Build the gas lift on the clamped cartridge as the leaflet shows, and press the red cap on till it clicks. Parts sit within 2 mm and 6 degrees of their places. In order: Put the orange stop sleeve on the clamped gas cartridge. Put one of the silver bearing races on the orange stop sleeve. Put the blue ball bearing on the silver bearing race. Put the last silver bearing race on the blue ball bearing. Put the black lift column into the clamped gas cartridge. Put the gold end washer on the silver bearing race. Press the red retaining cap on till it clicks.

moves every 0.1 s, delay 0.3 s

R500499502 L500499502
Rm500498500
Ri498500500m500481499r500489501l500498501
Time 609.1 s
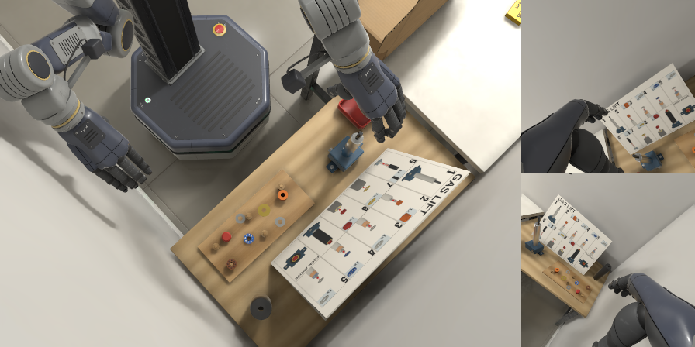C580 R440732303500600500573500432096t515488623i521606624m504606625r487607622l472604602e427740365 L543721318500600500427500568096t515512623i521394624m504394625r487393622l472396602e511720393

Ri496500500m500456485r500458494l502476507
Ri495500500m502444462r502436467l506446496
Rm502458456r503448447l507438468
Ri498500500m502481468r502475456l504461454
Rl502488462
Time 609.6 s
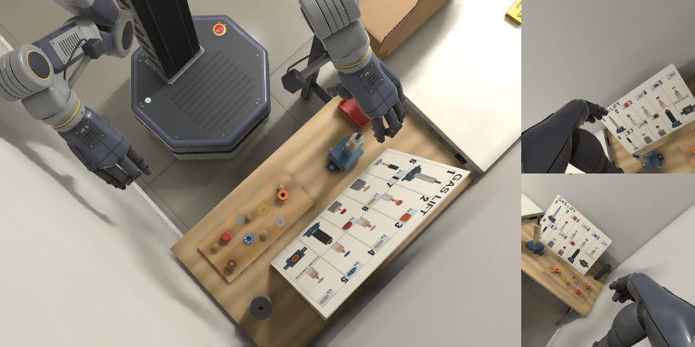C580 R440732303500600500573500432086t515488623i518605624m504574618r487579620l473590608e427740364 L543721318500600500427500568096t515512623i521394624m504394625r487393622l472396602e512720393

Rm500499494l500500484
Rt500501500i500499500m500500495r500501495l501501494
R502502501t500509501i499491501 L503499503
R507506501t500513501i500488501 L507498507
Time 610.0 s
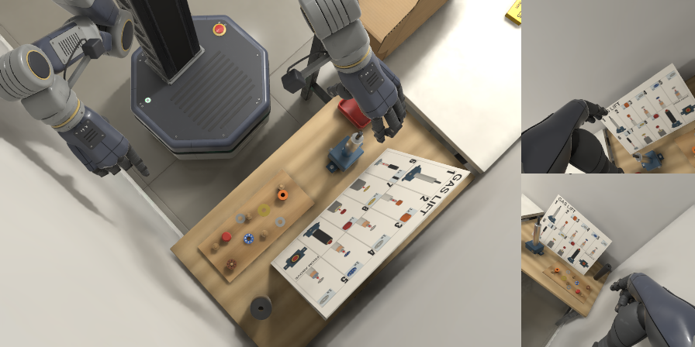C580 R440732303500600500573500432071t515488623i516605624m506543579r490539571l478538565e427740364 L543721318500600500427500568096t515512623i521394624m504394625r487393622l472396602e512720393

R516514500500499500500t500514500i500485496 L516497513
R525522500500497500500t500512494i500486490 L526495520
R532529499499497500500t500513486i501486483 L535494526
R536533498499496499500t501511484i501489487 L539493529
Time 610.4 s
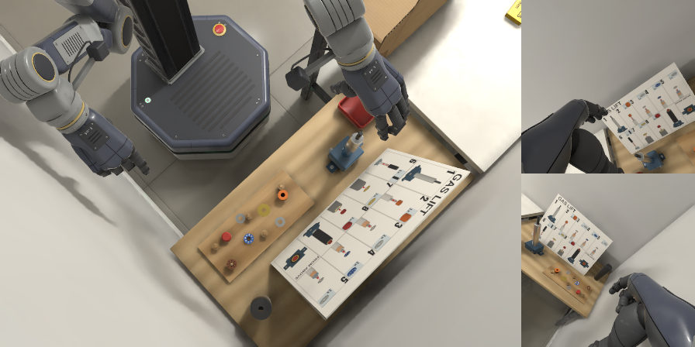C580 R442734303500600500573500432056t515498624i515595625m506544574r490540567l479539559e427740366 L545720319500600500427500568096t515512623i521394624m504394625r487393622l472396602e512720394

R538534498499495499500t501510488i501490493 L541493530
R538535497499495499500i500497498 L541493530
R538536497499494499500i500496500 L541492530
R538535497499494499500t500505499i500498500 L541492530
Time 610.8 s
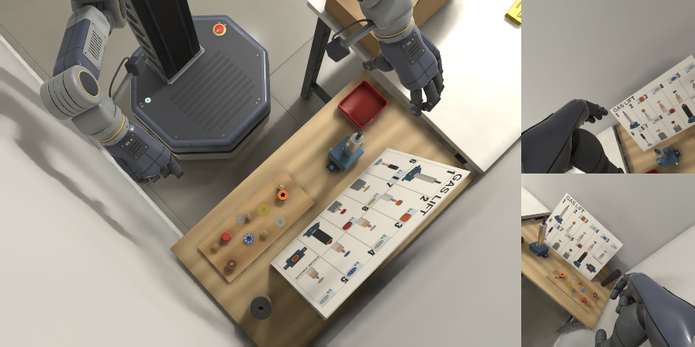C580 R456747302500600501577500436031t516514610i516576609m506543574r490540567l479539559e424739377 L561718330500600500427500568096t515512623i521394624m504394625r487393622l472396602e517721397

R538535497499494499500t500503499i501496499r500500499 L541492530
R538535497498494499500t500503500i500499500 L541493530
R538535497498493499500t500501500i500497499 L541493530
R538535497499493499500t500505499i501494498m500500497r500500497l500500498 L540492530
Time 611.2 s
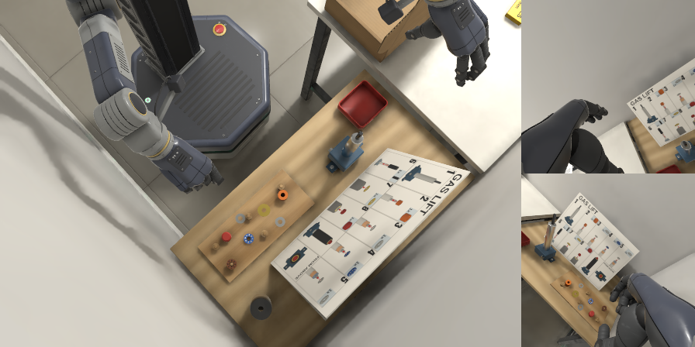C580 R473763300501600501582500443022t516520607i517572608m506543574r490540567l479539559e421739379 L579715342500600500427500568096t515512623i521394624m504394625r487393622l472396602e525720400

R538535496499494499500t500501500i500500499m501500500r500501500l500499500 L537493528
R538535496499495499500i499503501m500500501r500500501l500500501 L531494524
R538535496499495499500 L523495517
R537534496499495498500 L514497511
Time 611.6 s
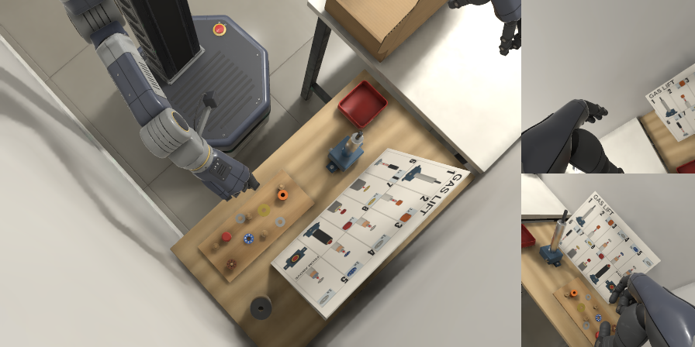C580 R488777299501600500587499451018t516523606i517568607m506543573r490540565l479539559e421740373 L595712354500600500427500568096t515512623i521394624m504394625r487393622l472396602e535717402

R534531496499496498500i500501500 L506498506
R530527497499497499500
R522520497 L499499501
R514513498
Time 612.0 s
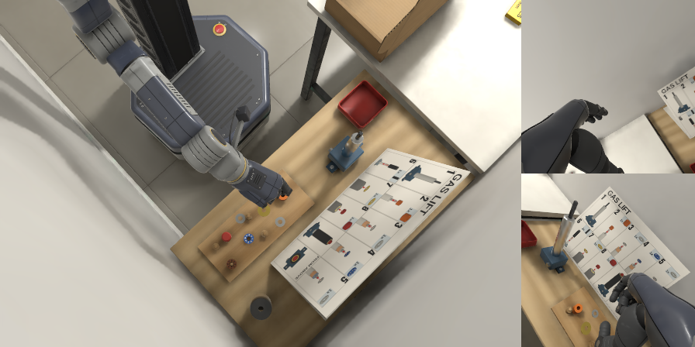C580 R506794297502600499591498459019t516523606i517571608m506543574r490540566l479539560e426740363 L606710362500600500427500568096t515512623i521394624m504394625r487393622l472396602e541713404

R507506499
R502501500
hold
hold
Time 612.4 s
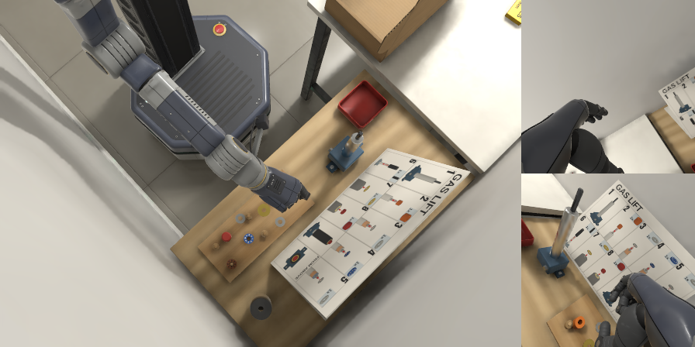C580 R515802296502600499592498460019t516523607i517572608m506543574r490540566l479539560e431739356 L607710362500600500427500568096t515512623i521394624m504394625r487393622l472396602e541713405

hold
hold
L499499501
R499499501
hold
L498499501
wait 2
R499500501
R499504501e500504497 L499504501e500504499
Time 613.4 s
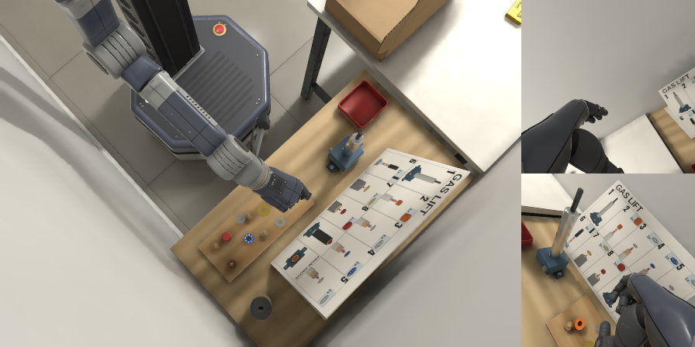C580 R515802296503600499592497460019t516523607i517572608m506543574r490540566l479539560e432739355 L607710362500600500427500568096t515512623i521394624m504394625r487393622l472396602e541713405

R499512501e500512497 L499511501e500511499
R499519500e502518498 L499519501e500518499
R500524500e502520498 L499524501e499522500
R500524500e502520497 L499524501e499522501
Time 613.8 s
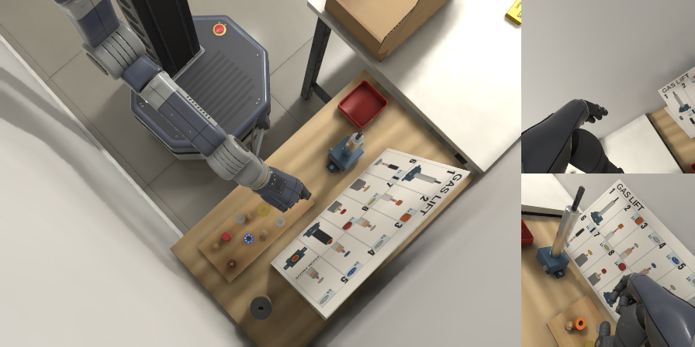C580 R515804296503600498592497460019t516523607i517572608m506543574r490540566l479539560e431740355 L606712362500600500427500568096t515512623i521394624m504394625r487393622l472396602e541714405

R499521500e501520498 L499521500e500521500
R499519501e501520499 L499519501e501520499
R499519501e501520499 L499519501e501520499
R499519501e501520498 L499519501e501520500
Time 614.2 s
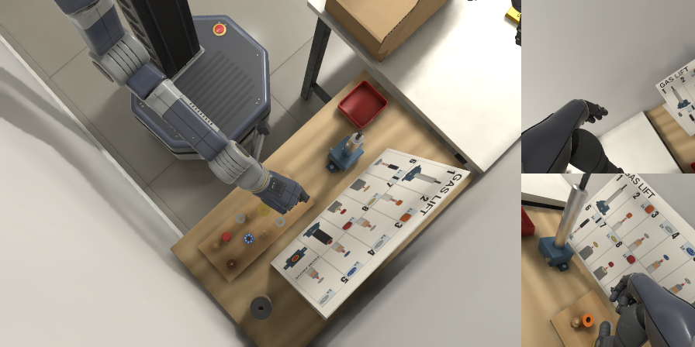C580 R515815296503600499592497460019t516523607i517572608m506543574r490540566l479539560e432748355 L607722362500600500427500568096t515512623i521394624m504394625r487393622l472396602e540723405

R499519500e501520498 L499519500e501520500
R500517500e501520499 L499517501e501518499
R500511501e501518499 L499511501e503514497
Re501510499
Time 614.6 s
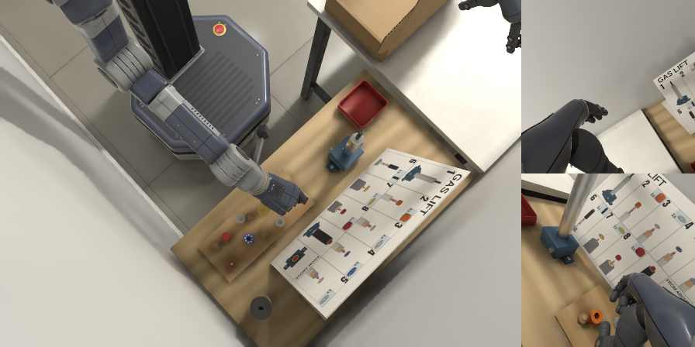C580 R515823296503600499592497460019t516523607i517572608m506543574r490540566l479539560e431757355 L606731362500600500427500568096t515512623i521394624m504394625r487393622l472396602e540732405

hold
hold
hold
R499500500
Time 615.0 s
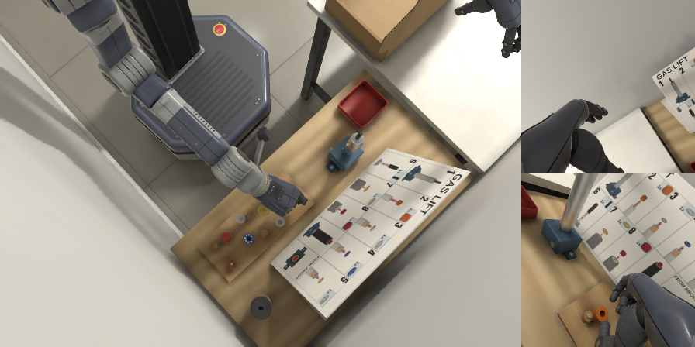C580 R515827296503600499592497460019t516523607i517572608m506543574r490540566l479539560e431765355 L607735362500600500427500568096t515512623i521394624m504394625r487393622l472396602e541738404

R499502500
R500508499500499500500
R500513500
R500513500
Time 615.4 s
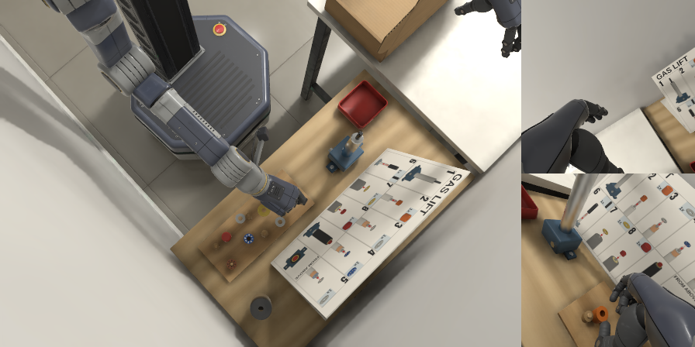C580 R515827296503600498592497460019t516523607i517572608m506543574r490540566l479539560e431764355 L606735362500600500427500568096t515512623i521394624m504394625r487393622l472396602e541738404

R500509500500500499500
R500505500
R499503501
hold
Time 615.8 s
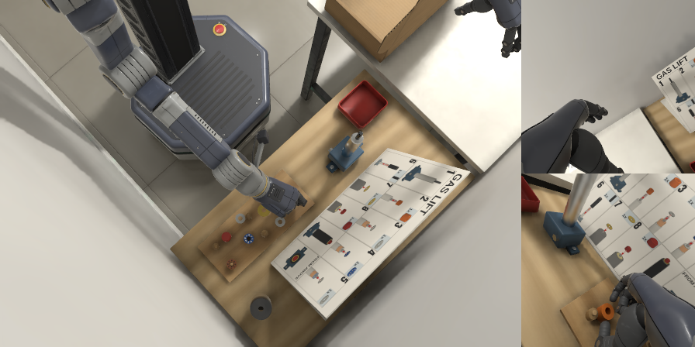C580 R516833296503600499592497461019t516523607i517572608m506543574r490540566l479539560e432764354 L606735362500600500427500568096t515512623i521394624m504394625r487393622l472396602e541738404

hold
Rt501502500i500498500
Rt501505500i500495500
hold
Ri501495500
Ri501495500
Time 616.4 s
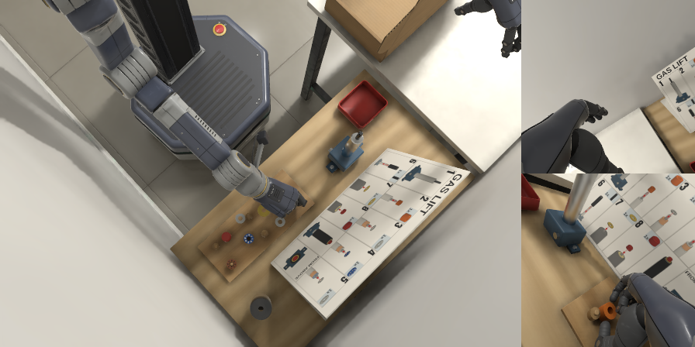C580 R516834296503600499592497461019t516523607i517571608m506543574r490540566l479539560e432764353 L606735362500600500427500568096t515512623i521394624m504394625r487393622l472396602e541738404

Rt500501500i501495500
Rt500499500i500499500
Rt500500499i500499499m500500499r500500499l500500499
Rt500503498i500497498m500500497r500500497l500500497
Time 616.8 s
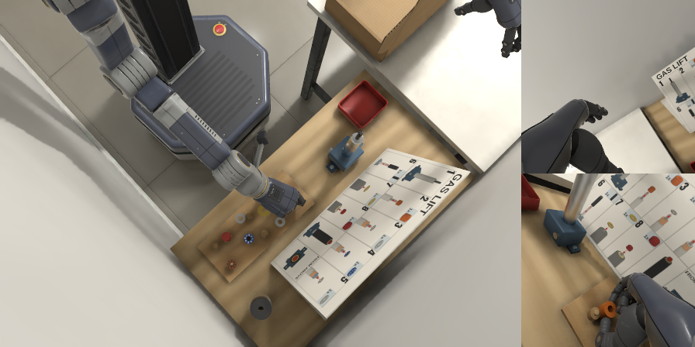C580 R516834296503600499592497461011t517528607i518566608m506543574r490540566l479539560e432764353 L606735362500600500427500568096t515512623i521394624m504394625r487393622l472396602e541738404

Rt501505497i501495497l501500497
Rm500500497r500500497
Rt500505499i501493498m500500497r500500497l501501498
Rm500500497l501500498
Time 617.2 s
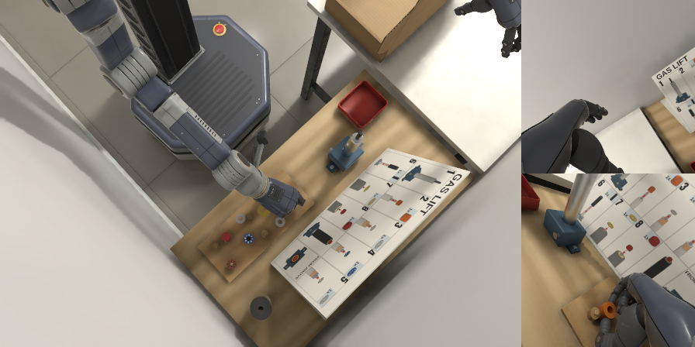C580 R516834296503600499592497461011t517527606i518564608m506543573r490540565l478539559e432764353 L606735362500600500427500568096t515512623i521394624m504394625r487393622l472396602e541738404

Rm500500497r500500497l500500498
Rm500500497r500500497l500500498
hold
R499495500m500500497r500501497l500501498
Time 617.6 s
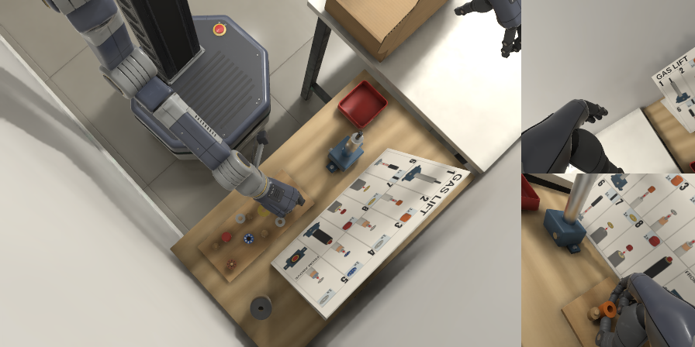C580 R516834296503600499592497461009t518529606i518563608m506544569r490540562l479540556e432764353 L606735362500600500427500568096t515512623i521394624m504394625r487393622l472396602e541738404

R499489500
R500478501500501500500m500500497l500501498
R501466503
R506456505500503500500m500501498r500501499
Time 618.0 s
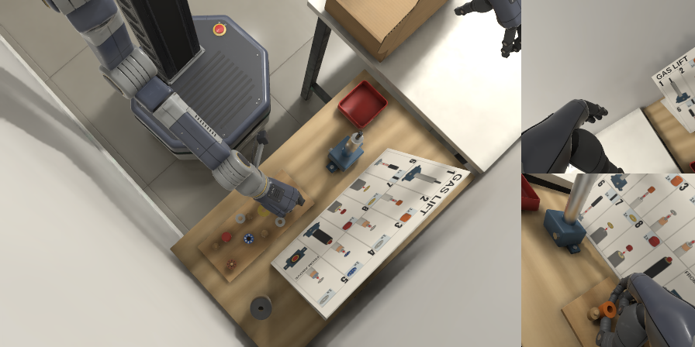C580 R516833295503600499592497461009t517529607i518563608m506544566r490540559l479540553e432764354 L606735362500600500427500568096t515512623i521394624m504394625r487393622l472396602e541738404

R511450508500504500500
R516449511500505500500
R520450514501506500500r499501499l500501499
R524453517501506501500
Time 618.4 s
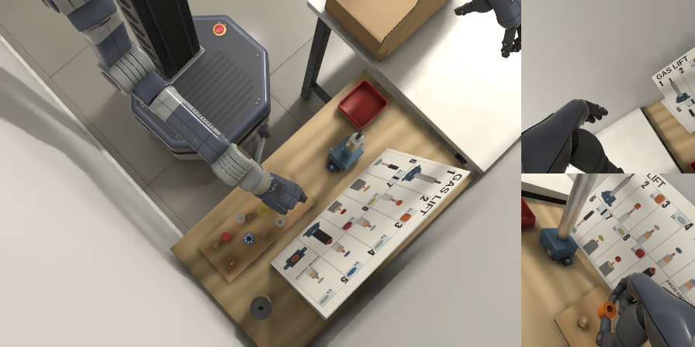C580 R517819296503600498591496459009t517529607i518563608m506544563r490541557l478541552e431764356 L606735362500600500427500568096t515512623i521394624m504394625r487393622l472396602e541738404

R527455519500506501500
R530457521500506500500
R532459522500506500500
R534463523500506500500
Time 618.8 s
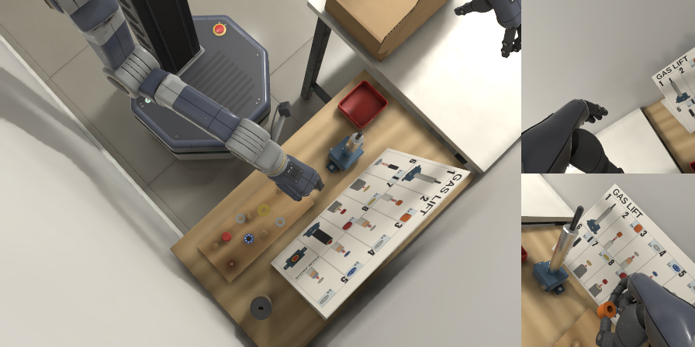C580 R525798302503600499587497451010t517529607i518563608m506545562r490542556l478542551e435764353 L606735362500600500427500568096t515512623i521394624m504394625r487393622l472396602e541738404

R536466525500506500500
R535472525500504500500
R532478523500503500500
R523487517
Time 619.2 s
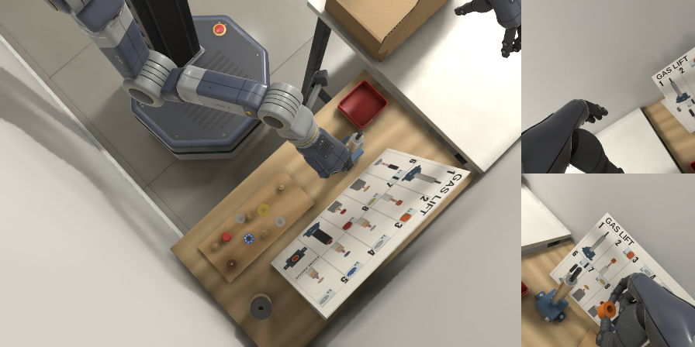C580 R540780311503600498582497443010t517529607i518563608m506545562r490542556l478542551e447760347 L607735362500600500427500568096t515512623i521394624m504394625r487393622l472396602e541738404

R514496511500501499500
R506501505
hold
hold
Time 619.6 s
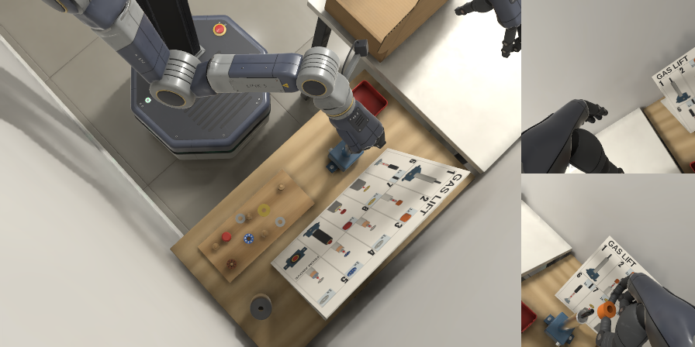C580 R554771321502600498579497439010t517529607i518563608m506545562r490542556l478542551e460754345 L607735362500600500427500568096t515512623i521394624m504394625r487393622l472396602e541738404

hold
R498504500501500500500
R497509500502500500500
R497511499502500500500
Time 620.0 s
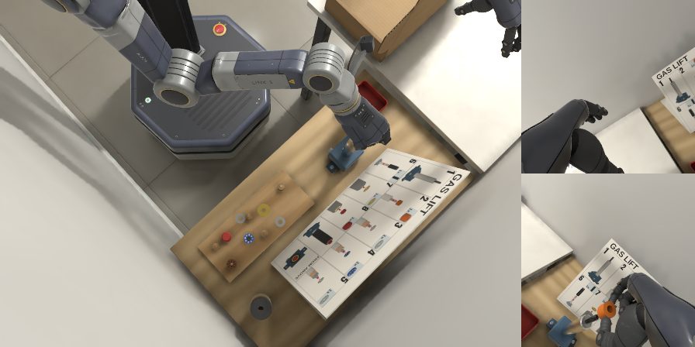C580 R555772322503600498579497439010t517529607i518563608m506545562r490542556l478542551e461753345 L607735362500600500427500568096t515512623i521394624m504394625r487393622l472396602e541738404

R497510499
R498508500
R498505500
R499504501
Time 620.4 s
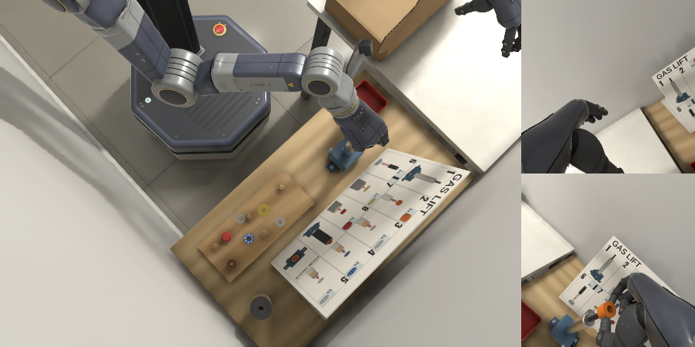C580 R555775322503600500579498439010t517529607i518563608m506545562r490542556l478542551e460754345 L607735362500600500427500568096t515512623i521394624m504394625r487393622l472396602e541738404

R499505500
R499508500
R498512500
R498513501
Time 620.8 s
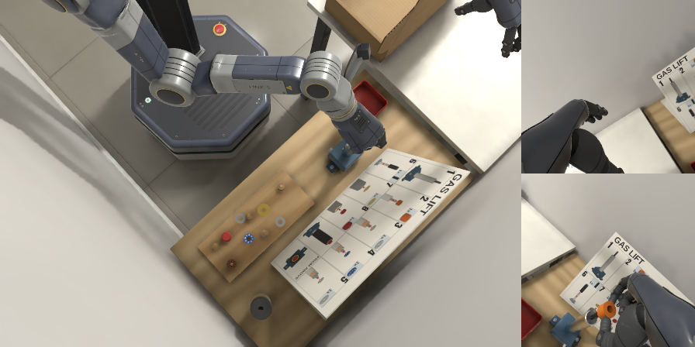C580 R555778322503600500579498439010t517529607i518563608m506545562r490542556l478542551e459755346 L607735362500600500427500568096t515512623i521394624m504394625r487393622l472396602e541738404

R499513501
R499513500
R499512500
R499508500
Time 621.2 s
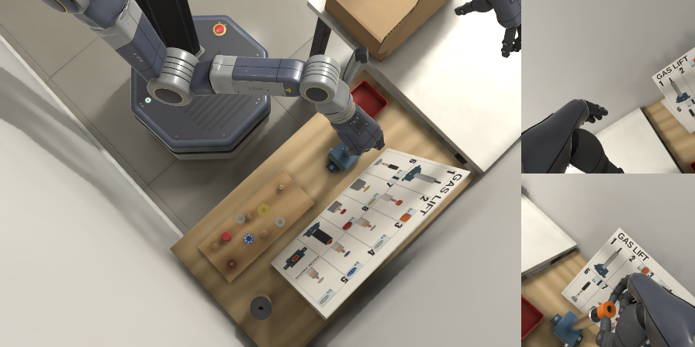C580 R555783322502600500579498439010t517529607i518563608m506545562r490542556l478542551e457755347 L607735362500600500427500568096t515512623i521394624m504394625r487393622l472396602e541738404

R499504501
hold
hold
hold
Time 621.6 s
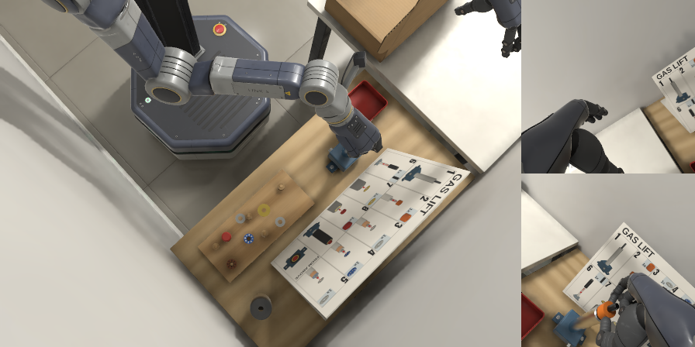C580 R555788322503600500579498439010t517529607i518563608m506545562r490542556l478542551e456756347 L607735362500600500427500568096t515512623i521394624m504394625r487393622l472396602e541738404

Rt500502499i500497499
R499498500t500500499i500499500
R499497500t500498500i500501500
R499495500t500497500i500503500
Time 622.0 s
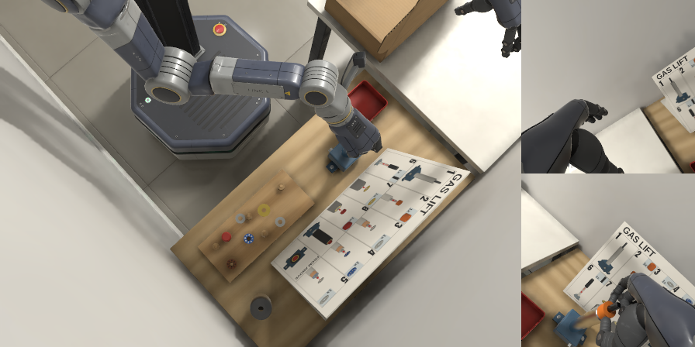C580 R555788322503600500579498439010t517529607i518563608m506545562r490542556l478542551e456756347 L607735362500600500427500568096t515512623i521394624m504394625r487393622l472396602e541738404

R498488500t500496500i500504499
R498479500t499496500
R498475499t499498500i499503500m500499504r500499502l500499501
R496478497501501500500m500499506r500499506l501497503
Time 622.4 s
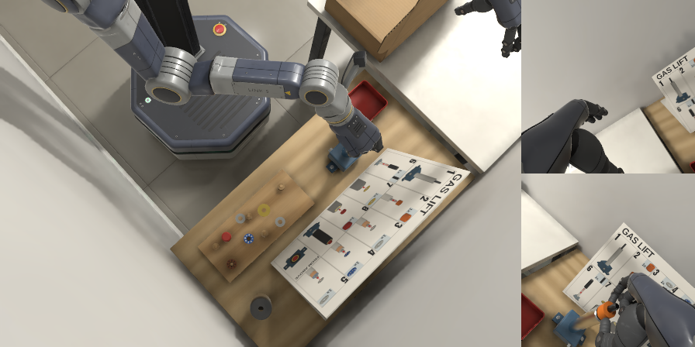C580 R555787322503600500579498439013t517527607i517566608m506545562r490542556l478542551e456756347 L607735362500600500427500568096t515512623i521394624m504394625r487393622l472396602e541738404

R490490490500503500500m500500506r500499505l501498506
R482506483500504500500m500500506l501499504
R474521476500507500500m500500506r500500502l500500502
R470529472500510500500r500500502l500500502
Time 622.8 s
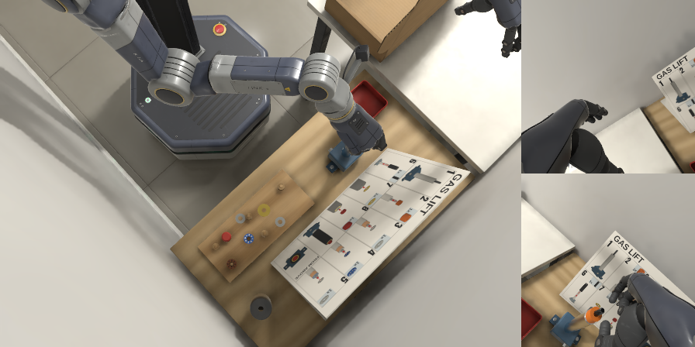C580 R554777321503600501578498438017t517524607i517569608m506543567r490541559l478540553e458755346 L607735362500600500427500568096t515512623i521394624m504394625r487393622l472396602e541738404

R469534471499512500500
R470536471499514500500m500500501r500500502
R471537471499515501500r500500502l500500502
R471537472499515501500r500500502
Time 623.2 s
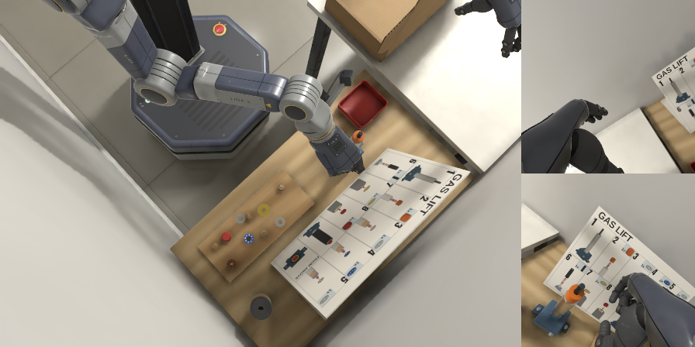C580 R543787310503600500570498429017t516524607i517570608m506544573r490541563l478540557e451759348 L606735362500600500427500568096t515512623i521394624m504394625r487393622l472396602e541738404

R472538473499515500500r500500502l501500501
R472538472499515500500l501500501
R472538472499514500500
R472537473499513500500
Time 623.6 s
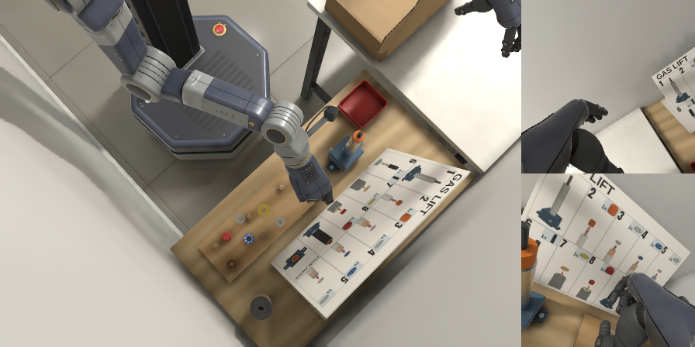C580 R530804297502600499553498415017t516524607i517570608m506543574r490541565l478540559e443762351 L607735362500600500427500568096t515512623i521394624m504394625r487393622l472396602e541738404

R475534477499510500500
R479528480499507500500
R485519486499504500500
R490511492500502500500
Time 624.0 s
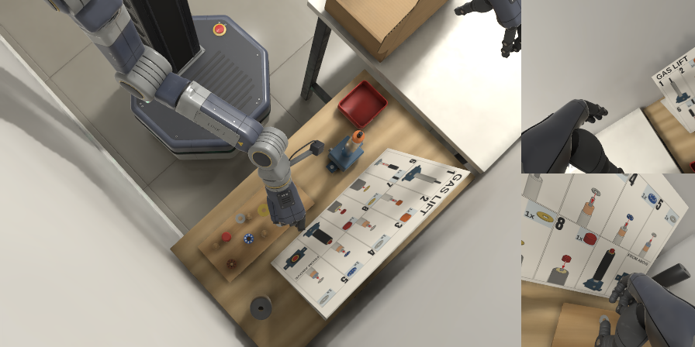C580 R519821285501600498534498406017t516524607i517570608m506543574r490541566l479540560e441762351 L606735362500600500427500568096t515512623i521394624m504394625r487393622l472396602e541738404

R495505497500501500500
hold
hold
hold
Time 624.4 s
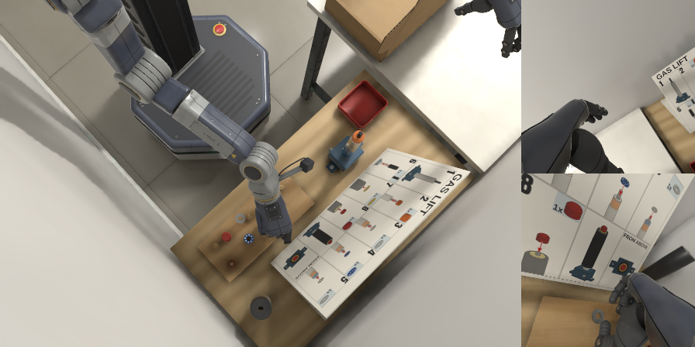C580 R513828280501600498529497404017t516524607i517570608m506543574r490541566l479540560e440762350 L606735362500600500427500568096t515512623i521394624m504394625r487393622l472396602e541738404

hold
R500506501
R500514501499500500500
R500515501
R499511501
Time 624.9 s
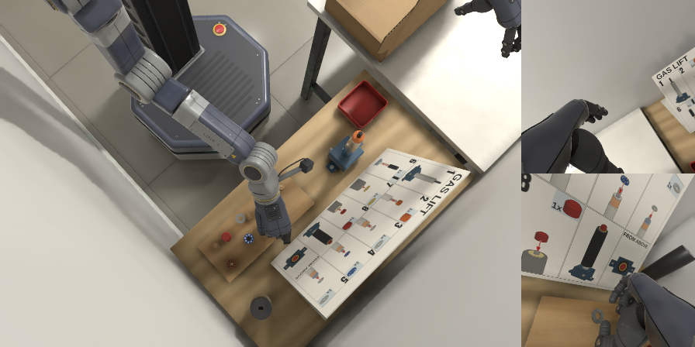C580 R513829279501600497529497404017t516524607i517570608m506543574r490541566l479540560e440762350 L606735362500600500427500568096t515512623i521394624m504394625r487393622l472396602e541738404

R499507501
R499504500
hold
Rt501500500
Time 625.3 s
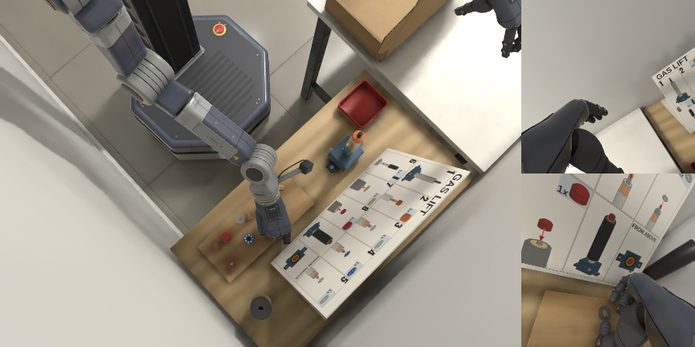C580 R513835280501600497529497404017t516524607i517570608m506543574r490541566l479540560e442762349 L607735362500600500427500568096t515512623i521394624m504394625r487393622l472396602e541738404

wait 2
R499501501t501505500i501495500
hold
Ri501495500
Ri500495500
Ri500495500
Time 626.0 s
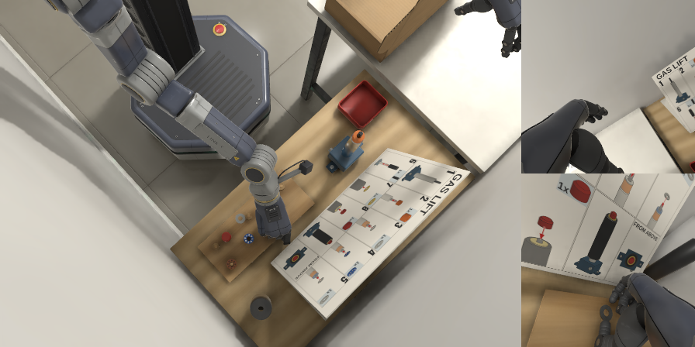C580 R513835279501600497529496404017t517524606i517569608m506543574r490541566l479540560e442761349 L606735362500600500427500568096t515512623i521394624m504394625r487393622l472396602e541738404

Rt500499501i500499500
R498502501t500500499i500498498
Rt500503498i501496497m500500497r500500497l500500497
Ri501495498
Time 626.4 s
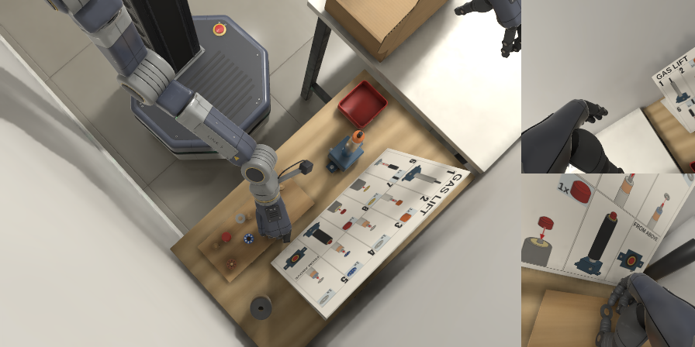C580 R513835279501600496529496404010t517528606i518563608m506543574r490541566l479540560e442761349 L606735362500600500427500568096t515512623i521394624m504394625r487393622l472396602e541738404

Rt500504499i501494498m500500497r500500497l501500497
Rm500500497r500500497l501501498
Rm500500497l501501498
Rm500500497r500500497l500500498
Rm500500497r500501497l500500498
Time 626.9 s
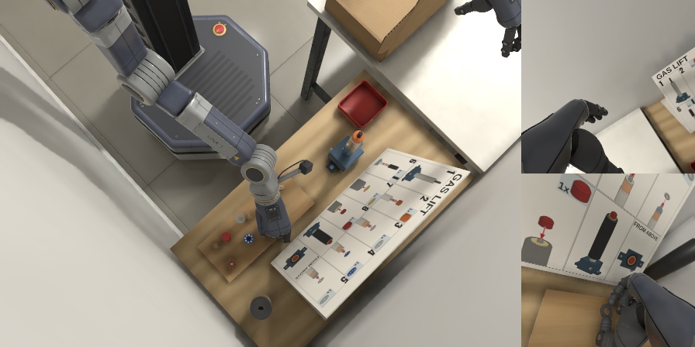C580 R513836280501600496529496404009t517529606i518564608m506543571r490541563l478540557e442761349 L606735362500600500427500568096t515512623i521394624m504394625r487393622l472396602e541738404

hold
Rm500500497r500501497l500501498
hold
R499499500
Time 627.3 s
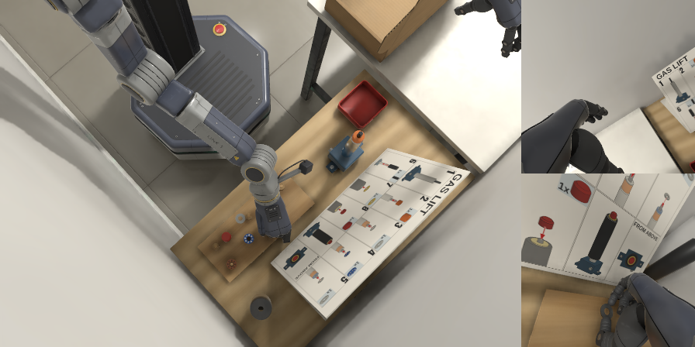C580 R513835280501600496529496404009t517529606i518564608m506544568r490541560l479540555e442761349 L606735362500600500427500568096t515512623i521394624m504394625r487393622l472396602e541738404

R499494500m500501498r500501498l500501498
R500483502500499500500
R503470505500498500500t500502498i501495498
R507461509500496500500t500500499i501496499m500500501r500500501l501499501
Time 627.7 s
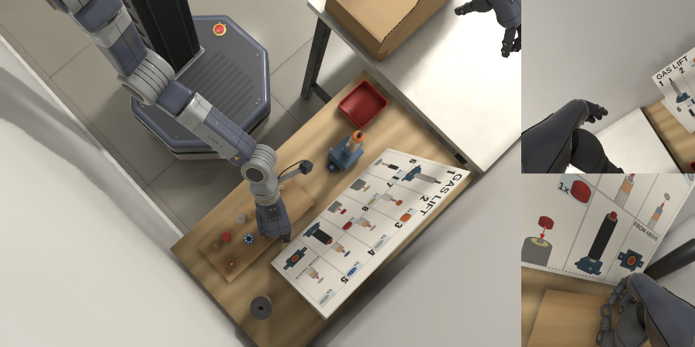C580 R513835280501600497529497404009t517529606i518564608m506544564r490542557l478541552e442761349 L607735362500600500427500568096t515512623i521394624m504394625r487393622l472396602e541738404

R512455514500493500500t500501499m500500502r500500502l501499502
R516454518500490500500t500502499i501495498
R519454519500489500500
R521455521501488500500t500503498
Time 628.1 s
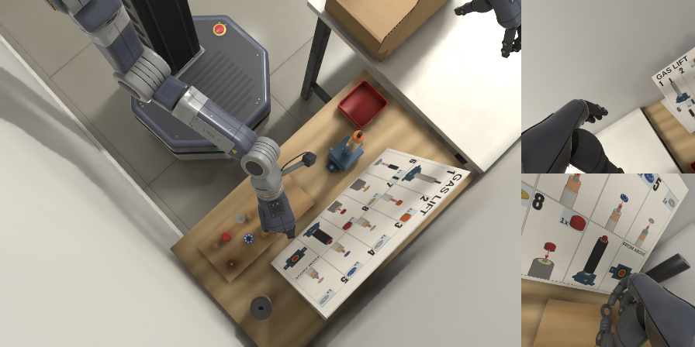C580 R516822282501600497533496406010t518529606i518563608m506544564r490542556l478541551e440762351 L606735362500600500427500568096t515512623i521394624m504394625r487393622l472396602e541738404

R522456523501487500500t500504497i501494497m500500499r500500499l500501499
R523458525500486500500m500500498r500501498
R525460526500486500500
R527462527500487500500t500503498i501494497l500500499
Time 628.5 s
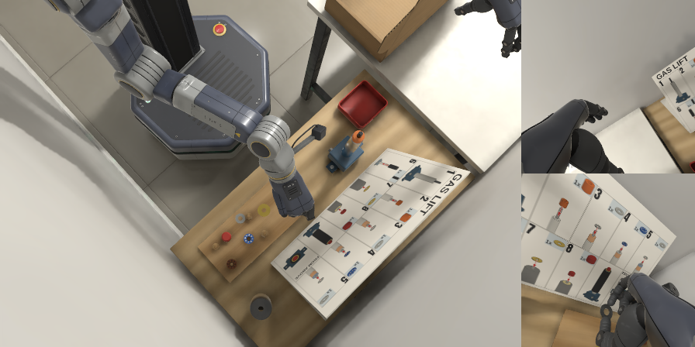C580 R524802291502600497549497413010t518529607i518563608m506545565r490542558l479541552e440762352 L607735362500600500427500568096t515512623i521394624m504394625r487393622l472396602e541738404

R528465529501487500500t500502498i501495497
R529469531501488500500t499500499i500497499m500500501r500499501l500499501
R531472533500489500500m500500503r500499502l501499502
R530478532500491500500r500499503l501499503
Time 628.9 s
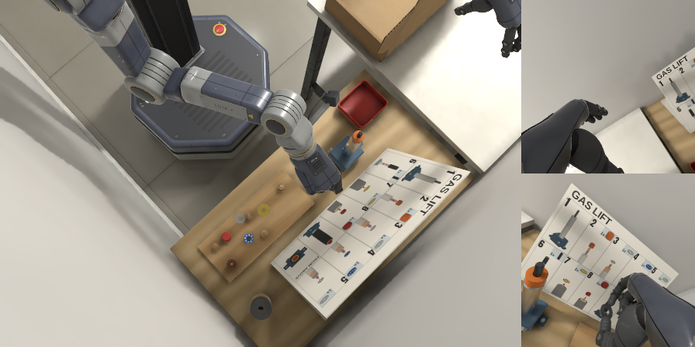C580 R536785302502600497566496425010t518529607i518564608m506545563r490543556l478542551e446761349 L606735362500600500427500568096t515512623i521394624m504394625r487393622l472396602e541738404

R527485530500493500500t500501499m500500503
R522492524500496500500
R514496516500498500500
R507499508
